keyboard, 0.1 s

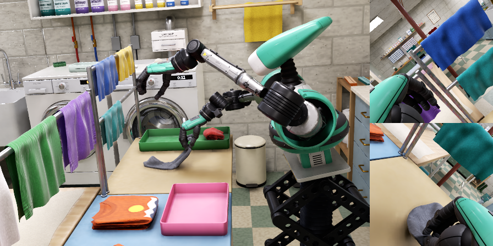R -30 596 1637, -17 98 -3, -98 -18 -11, 0, tips 15 43 125, 21 55 125, 4 52 126, -13 47 122, -27 50 110. L -135 305 1381, -40 91 12, 87 42 -25, 32, tips 15 -23 124, 21 -70 125, 4 -71 126, -12 -71 122, -27 -74 109. Base. Camera 675, -2 29 96, 100 8 0

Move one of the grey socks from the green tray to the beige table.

R> d7 f6 s1 q1 l1
